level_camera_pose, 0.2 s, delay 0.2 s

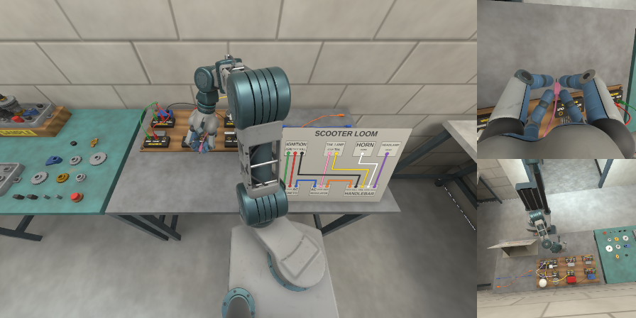R -147 548 425, -24 94 -25, -68 2 74, 23, tips 0 -21 156, 20 0 156, 0 20 156, -20 0 156. Base. Head 2 56. Camera 1536, 0 83 56, 100 0 0
R463637356476594475432502574023t500500500i500500500m500500500r500500500 B500500500 E500500

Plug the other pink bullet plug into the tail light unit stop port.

R459630368473595514430471566022t500499500m500499500r501500500
